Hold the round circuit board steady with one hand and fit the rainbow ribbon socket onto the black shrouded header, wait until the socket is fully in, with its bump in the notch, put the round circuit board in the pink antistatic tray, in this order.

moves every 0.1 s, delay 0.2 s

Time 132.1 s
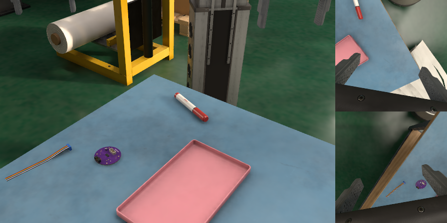C536 R431571449500600500599500512110e410483503 L562567420500600500599500513110e606474464

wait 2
R499501501
R496502502499499499500
R494504503499499498500
R491506503499498498500
R489508504498497497500
R489511505498496496500e490515514
R489514505498496496500e490517514
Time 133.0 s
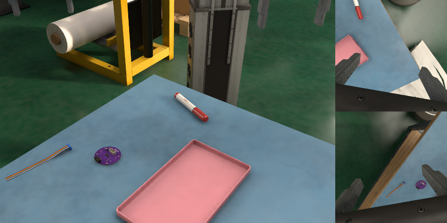C536 R428573450502600499599498514110e406488507 L562567420500600500599500513110e606474464

R490517506498494496500e489521514
R492520505497493495500e488527514
R495524503497491494500e488531511
R498527502497489494500e490533507
R502530500497487494500e491537503
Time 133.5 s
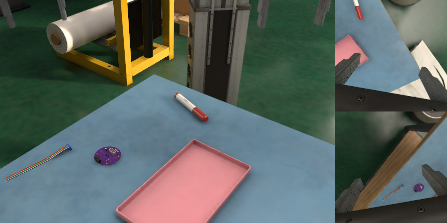C536 R423580452510599495597491523110e402496513 L562567420500600500599500513110e606474464

R507532497497485494500e493538498
R512532494496483494500e495539494
R517532491496482494500e497539489
R520530487495480495500e500536484
R524529485495478496500
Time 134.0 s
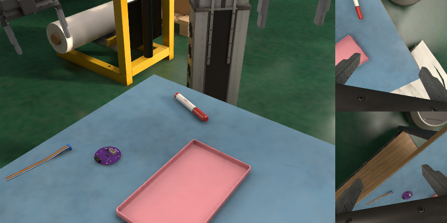C536 R425595451522597494588483545110e398514514 L562567420500600500599500513110e606474464

R525525483495476497500
R526522481495475499500e507526472
R526518478494475500500e509519468
R525513477494475501500e510509467
R523510478494475502500e512507466
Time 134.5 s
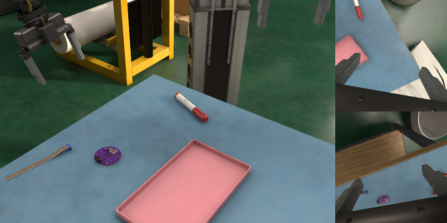C536 R438609442531595497559484579110e400532500 L562567420500600500599500513110e606473464

R520505477494476504500e513504466
R517503478494477505500e513497469
R513500479494478505500e512494471
R510497480495480506500e513493473
R507496482496482506500e513493475
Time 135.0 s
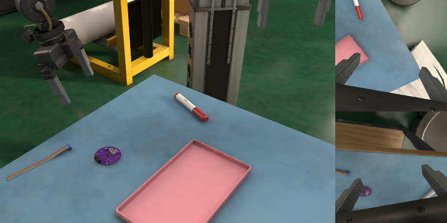C536 R448613431527596500522494597110e406533484 L562568420500600500599500513110e605474465

R505495484496484506500e511490479
R503495485496486505500e509489483
R501494488497489505500e508492488
R501494491498492504500e506492489
R501496494498494503500
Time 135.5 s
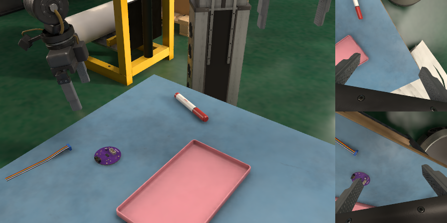C536 R450611422518598499493502600110e412528475 L562568420500600500599500513110e605474464

R500498496
hold
hold
hold
R499503496500496501460 L506505497500494501460
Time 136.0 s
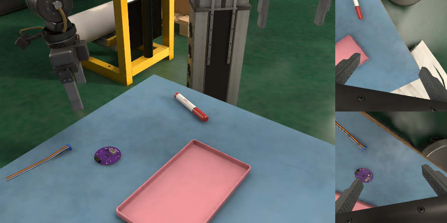C536 R450610420514599498486504599110e413527473 L562567420500600500599500513110e606474465

R497508491499492502460e506497491 L513511492500487502460
R493516481499484505460e515496480 L523521484500478504460
R490522472498478507460e520499472 L528527479500471505460
R488526468499474508461 L526526481501473504470
R487526469499474508500 L519519487501481503500
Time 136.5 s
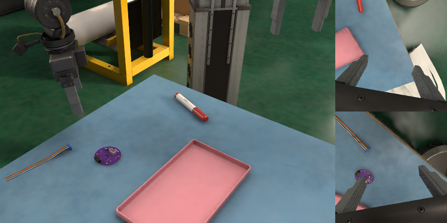C536 R449613417512599499475504597091e416526469 L567571417498600500596502528075e611477461

R489520476499479506500 L509509494500490502500
R492512485499487504500
R496505494499494502500
hold
R500500499
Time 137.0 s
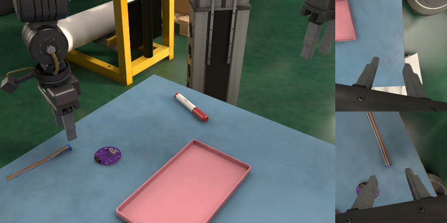C536 R443624403501600501440500580052e427529456 L575579411493600499583507555045e620485457

hold
hold
R501507500500499500476
R502513500500497500500
R502519499500497500500
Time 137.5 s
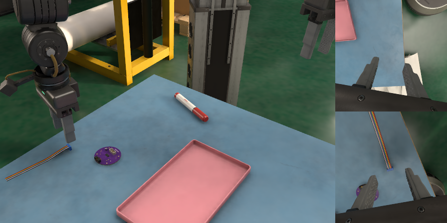C536 R443624403500600500440500580052e428530456 L575579411493600499584507555045e620485457

R501520499500497500500
R501518499
R501514500
R501510500
R500508501
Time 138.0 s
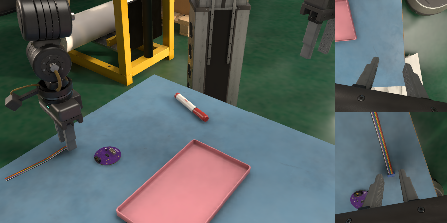C536 R444632402500600500436500577028e430534454 L575579411493600499584507555045e620485457

hold
hold
hold
R500500500500500500500
R500498500500500500471
hold
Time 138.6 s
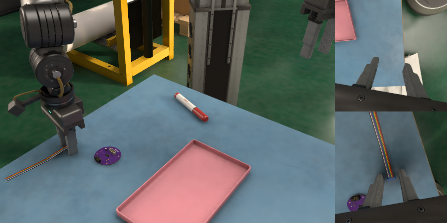C536 R444635402500600500436500577028e431536454 L575579411493600499584507555045e619485457

hold
hold
hold
hold
R500489500
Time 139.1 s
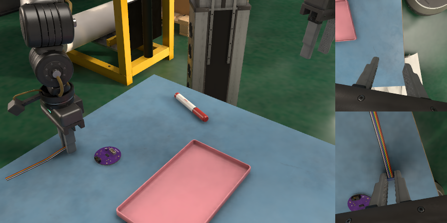C536 R444634402500600500436500577013e430535454 L575579411493600499584507555045e620485457

R501479500
R504471501500497500500
R511472503500492500500
R524481505500482500500
R537492507501473500500
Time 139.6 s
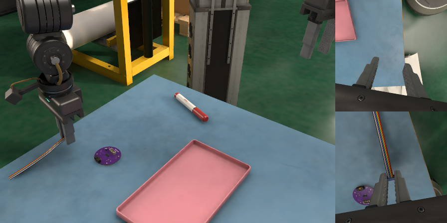C536 R445625403500600500433500574013e428530455 L575579411493600499584507555045e619485457

R549498508501464500500e516491487
R555499509500460500500
R558499510500457500500 L501500500
R558499511500457500500
R558498511500457500500
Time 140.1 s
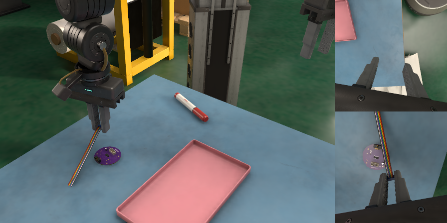C536 R466623406500600500405500530013e433526451 L575579411493600499584506555045e619484457

R559498511500457499500
R559499510500456499500
R558499510500457500500e541495481
R559498511500457500500e543492481
R559498511500457500500
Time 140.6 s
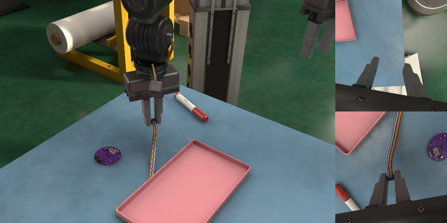C536 R498622411500600500413500450013e452525440 L575579411493600499584506555045e620485457

R558498511501457499500
R558499511501457500500
R558499510500457500500
R556499510500458500500
R547499508500465499500
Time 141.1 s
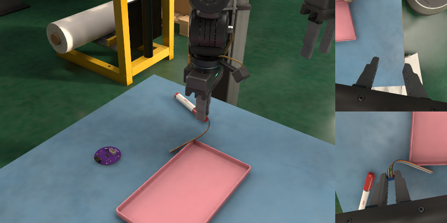C536 R527622417499600500470500404013e477522432 L575579411493600499584506555045e619485457

R537501507500472499500
R522512504500483499500
R511523502500491500500
R503529500
R501527500
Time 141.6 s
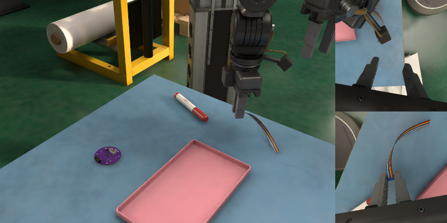C536 R543624419500600500511500401013e491522431 L575579411493600499584507555045e620485457

R500521500
R500513501
R499506501
hold
hold
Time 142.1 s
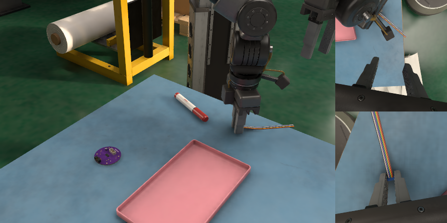C536 R543635419500600500513500401013e494531431 L575579411493600499584507555045e620485457

R500501500500500500515
hold
hold
hold
hold
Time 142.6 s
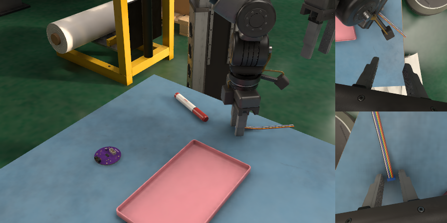C536 R543635419500600500513500401028e494531431 L575579411493600499584507555045e620485457

hold
R500492500e499492500
R499483499500500500490e498485499
R497474499500501500500e493479498 L497504501500497500500
R493472499500503500500e489479500 L493509502500493501500
R483478496500507500500 L486519504501486502500
R472489492500511500500 L480528505502480504500
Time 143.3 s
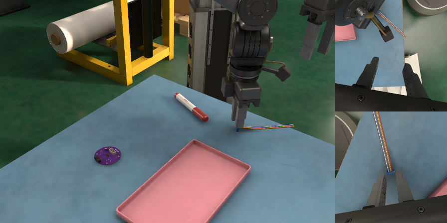C536 R542628419500600500512500401018e493526431 L574580411493600499582507557045e619485457

R458498488500515500500 L474537507502474505500
R450500485500518500500 L471541507503470505500
R445500485500520500500 L470543508503468505500
R445499485500521500500 L470543509504468506500
R445499485500521500500 L470543509504468506500
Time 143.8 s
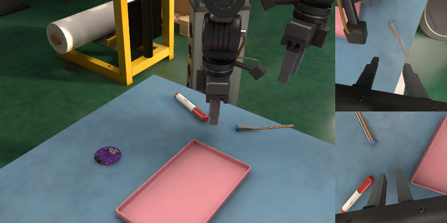C536 R524624414500600500488500401018e478522432 L563596414486599499553508585045e618498452

R445500485500521500500 L471543509505468506500
R445500485500521500500 L473539507505471506500
R444500485500521500500e466498514 L476534507504475505500
R446499485500521500500 L483523505503483504500
R447499486500520501500 L490514503502489503500
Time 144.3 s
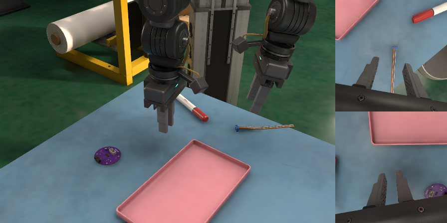C536 R497623407501600500454500411018e456523438 L549617418478598498501503600045e613520448

R450498486500519501500 L496505500
R456500488500517500500 L499503501500498500500
R467500491500512500500
R479500495500507500500
R491500498500503501500
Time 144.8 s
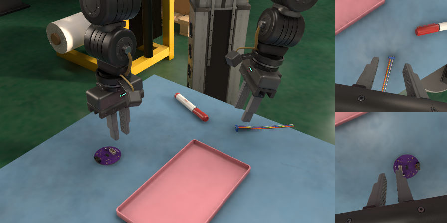C536 R472623400501600500428500431018e443523444 L545623420476597497487500599045e611528448

hold
hold
R500500500500500500500 L500500500
hold
R501505500 L499504500500500500480
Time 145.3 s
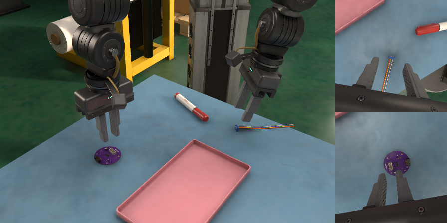C536 R469623399500600500425500434018e442524445 L545623420476597497487500599045e611528448

R503514499 L498512500
R503521498 L498519500
R502523497 L497522500
R501519498500499500500 L497520500
R501514500 L498514500
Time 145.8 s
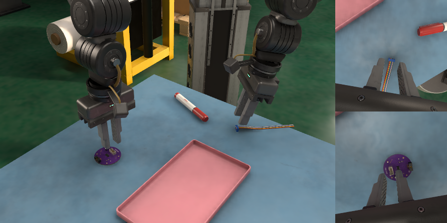C536 R469629399500600500425500434018e443527444 L544628420476597497487500599025e610531448

R501508501 L499508500
hold
hold
R500502500
hold
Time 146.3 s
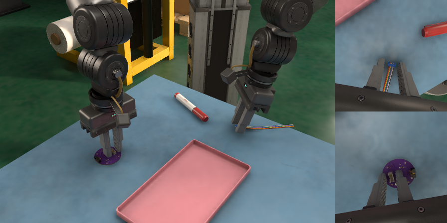C536 R469634398500600500425500433018e445531443 L543633420476597497487500599025e608536449

hold
R500501500
R500501500500500500482 L500500500500500500474
hold
hold
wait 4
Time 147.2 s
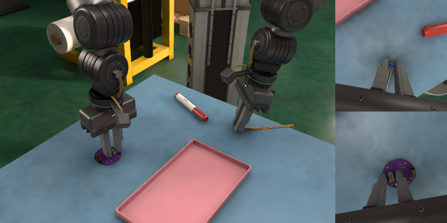C536 R469634398500600500425499434018e445531443 L543633420476597497487500599013e608536448

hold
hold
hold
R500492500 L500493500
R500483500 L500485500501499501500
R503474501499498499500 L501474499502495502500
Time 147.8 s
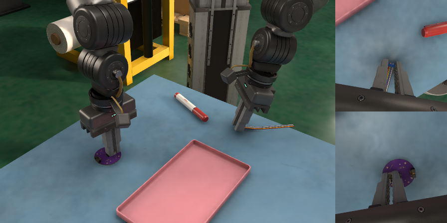C536 R469634398500600500425500434007e445530444 L543633420476597497487500599013e608536449

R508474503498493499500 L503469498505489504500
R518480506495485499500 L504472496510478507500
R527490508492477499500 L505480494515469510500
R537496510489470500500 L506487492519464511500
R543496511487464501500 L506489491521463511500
